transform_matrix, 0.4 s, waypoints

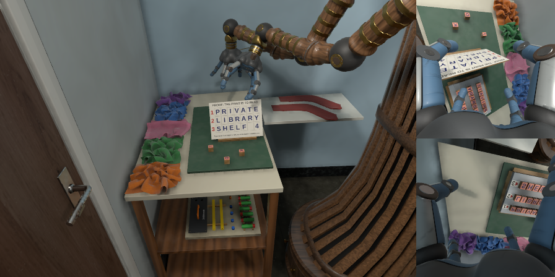R 562 -594 928, 0 0 -100, 53 85 0, 160, tips 0 -90 179, 146 0 158, 0 90 179, -140 0 163. L 548 -275 999, 48 44 -76, 59 49 64, 160, tips 0 90 179, 90 0 179, 0 -89 179, -90 0 179. Base. Camera 575 835 1484, 9 -83 -55, -100 -6 -8
right matrix: -0.849 0.528 0.004 0.562 0.528 0.849 0.000 -0.594 -0.004 0.002 -1.000 0.928; gripper: 0.160; thumb: 0.000 -0.090 0.179; index: 0.146 0.000 0.158; middle: 0.000 0.090 0.179; ring: -0.140 0.000 0.163
left matrix: -0.653 0.589 0.476 0.548 0.757 0.487 0.436 -0.275 0.025 0.645 -0.764 0.999; gripper: 0.160; thumb: 0.000 0.090 0.179; index: 0.090 0.000 0.179; middle: 0.000 -0.089 0.179; ring: -0.090 0.000 0.179
base: 0.000 0.000 0.000

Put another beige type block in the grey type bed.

right matrix: -0.849 0.529 0.003 0.561 0.529 0.849 0.003 -0.592 -0.001 0.004 -1.000 0.929; thumb: 0.000 -0.089 0.179; middle: 0.000 0.090 0.178; ring: -0.146 0.000 0.157
left matrix: -0.655 0.588 0.476 0.510 0.755 0.486 0.439 -0.232 0.027 0.647 -0.762 1.032; middle: 0.000 -0.090 0.179
base: 0.000 0.001 0.001
